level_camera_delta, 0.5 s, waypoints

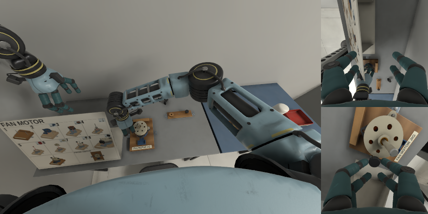R -174 543 213, -7 100 -4, 50 0 -87, 26, tips 18 -21 131, 19 21 131, -19 15 129, -19 -15 129. L -357 338 250, 0 100 0, -11 0 99, 77, tips 18 47 131, 19 -47 131, -19 -47 131, -19 46 131. Base. Head -8 57. Camera 1453, 0 84 54, 100 0 0

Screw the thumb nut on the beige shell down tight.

R500499499500494501479t501510497i500485495m500489497r500511497 L500500500500500500499t500500500i500500500m500500500r500500500
